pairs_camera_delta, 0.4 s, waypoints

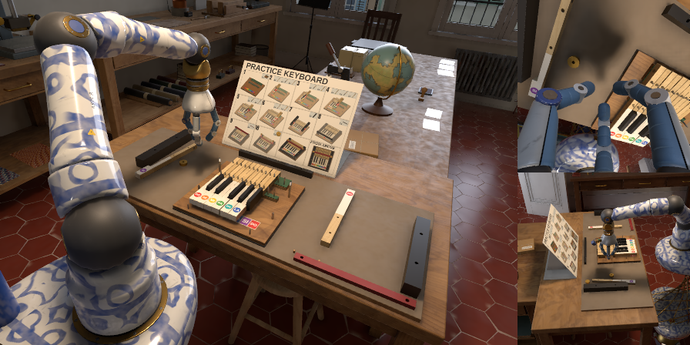R -169 -101 981, -4 84 54, 84 32 -43, 29, tips 0 -22 146, 20 11 146, -19 12 146. Base. Camera 585, 5 -83 -55

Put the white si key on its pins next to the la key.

position x=-69 y=-28 z=+67 rotation rx=-0.2 ry=+0.8 rz=+1.8 grip=+1 thumb thumb_x=+0 thumb_y=-1 thumb_z=+0 index index_x=+1 index_y=+1 index_z=+0 middle middle_x=+0 middle_y=+0 middle_z=+0 | base forward=+0 left=+0 turn_left=+0.0
